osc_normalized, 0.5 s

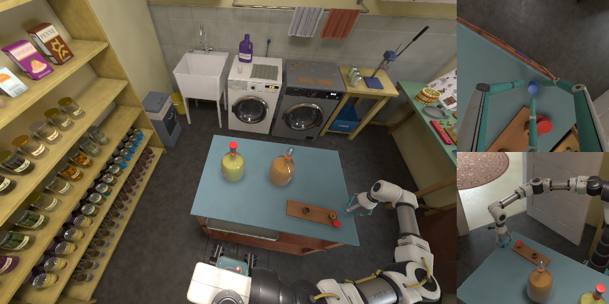R 526 -611 34, 0 0 -100, -99 -10 0, 44, tips 0 -28 199, 24 14 200, -24 14 199. Base. Camera 54 5 1067, 56 15 -81, 24 -97 -1

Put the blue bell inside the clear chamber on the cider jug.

[0.001, -0.001, -0.005, 0.018, -0.008, -0.014, 0.88, 0.000, 0.085, -0.006, -0.086, -0.055, -0.013, 0.088, -0.049, -0.013, 0.000, 0.000, 0.000]
